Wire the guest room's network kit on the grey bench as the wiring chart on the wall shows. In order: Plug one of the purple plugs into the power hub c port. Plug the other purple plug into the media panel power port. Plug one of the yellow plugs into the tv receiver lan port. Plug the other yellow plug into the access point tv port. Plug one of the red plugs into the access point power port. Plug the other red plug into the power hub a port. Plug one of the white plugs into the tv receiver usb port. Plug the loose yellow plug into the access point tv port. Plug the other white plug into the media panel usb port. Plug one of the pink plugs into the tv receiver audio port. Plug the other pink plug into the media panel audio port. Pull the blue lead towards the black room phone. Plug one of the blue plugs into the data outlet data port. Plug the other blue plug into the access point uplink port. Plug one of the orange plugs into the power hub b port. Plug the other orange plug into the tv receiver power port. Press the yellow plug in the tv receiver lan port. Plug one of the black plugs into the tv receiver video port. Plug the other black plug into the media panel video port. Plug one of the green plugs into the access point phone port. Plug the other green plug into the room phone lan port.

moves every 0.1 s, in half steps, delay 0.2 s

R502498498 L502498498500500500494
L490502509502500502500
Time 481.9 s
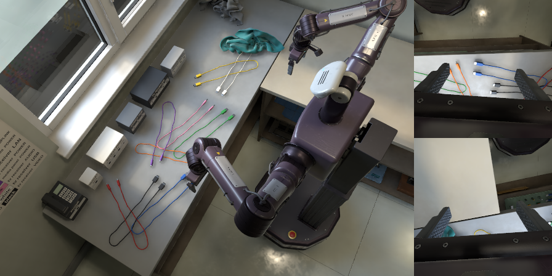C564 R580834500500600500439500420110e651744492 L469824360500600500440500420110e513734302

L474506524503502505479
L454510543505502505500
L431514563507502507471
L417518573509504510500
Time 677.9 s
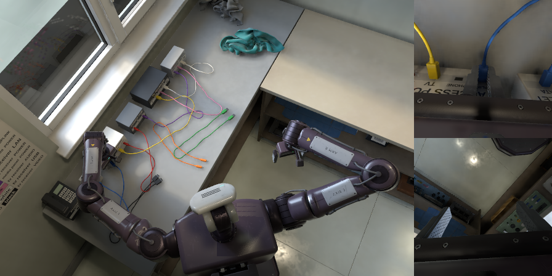C564 R558834383500600500402500479110e607744330 L353880402498600501450500414014e373785333

hold
hold
L502476498
L509456497500504500500
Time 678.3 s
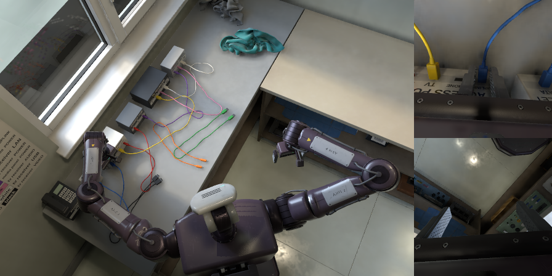C564 R558834383500600500402500479110e607744330 L353880401498600501450500414023e373785333

L535452496500524500500
L564460494500548498500e492470487
L580468495498560498500
L588474496498566500500
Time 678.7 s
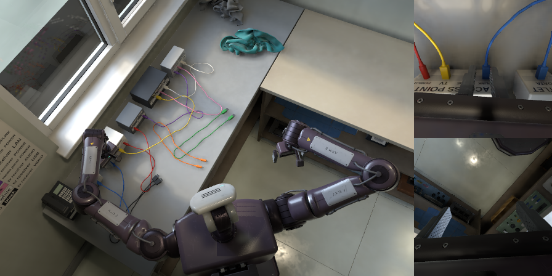C564 R558834383500600500402500479110e607744330 L358872401498600501439500421023e371781331

L590480497498570500500
L590480497498570498500
L592482495498570498500e513478516
L590484495498570500500e517478521
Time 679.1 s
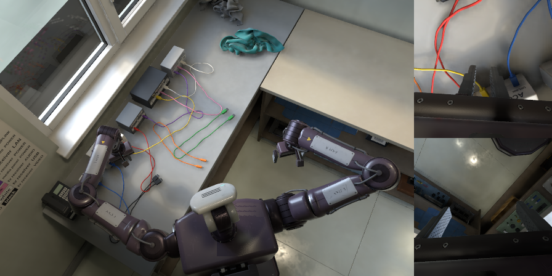C564 R558834383500600500402500479110e607743330 L377867400499600501408500462023e371776329

L590486495498570500500
L587488498500568500500
L582492497500562500500
L572494496500554500500
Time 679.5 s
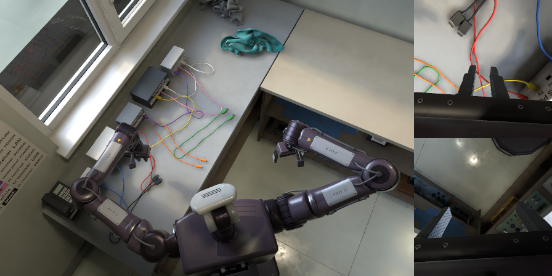C564 R558834383500600500402500479110e607744330 L395864400500600500400500509023e373772333

L551494496500540498500
L533496497500526498500
L517498497500514500500
hold
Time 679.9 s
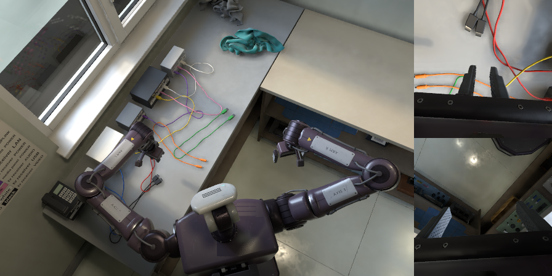C564 R558834383500600500402500479110e607744330 L411863399500600500413500550023e377771337

hold
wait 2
L498498498
L496498497
hold
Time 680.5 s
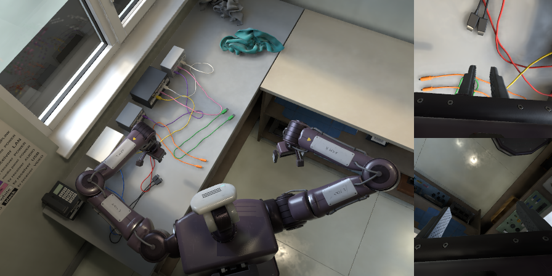C564 R558834383500600500402500479110e607744330 L413863399500600500415500553023e378770338

hold
hold
B503498500
B510491500
B519482500
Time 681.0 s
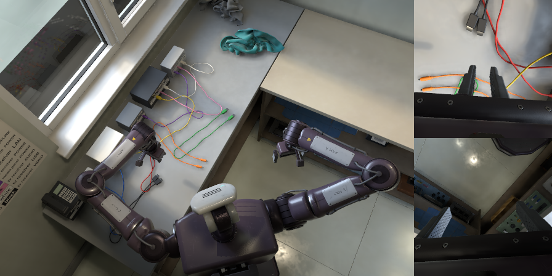C564 R558834383500600500402500479110e607744330 L412863399500600500415500553023e378770338

B529473500
B537466499
B542461499
B543460500
